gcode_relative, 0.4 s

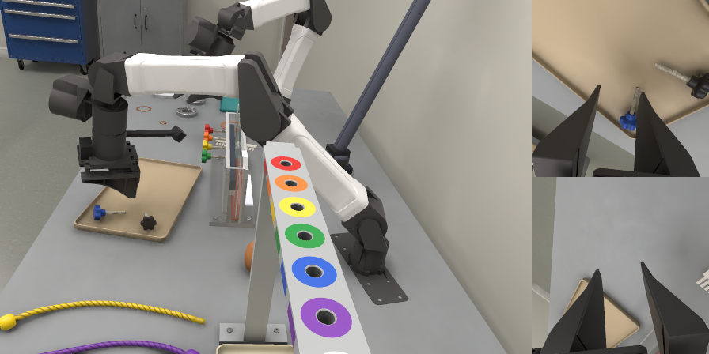R 340 -286 126, 44 -3 -90, -85 -34 -40, 42. L 482 65 59, 10 -20 -98, -14 97 -21, 42. Camera 471 832 510, -29 -83 -48, -96 28 11

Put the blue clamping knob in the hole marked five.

T1 G91 G1 X0.0 Y0.0 Z0.0 A0.0 B0.0 C0.0 S42.2
T2 G91 G1 X47.4 Y25.3 Z-0.8 A4.6 B-9.2 C4.3 S41.5
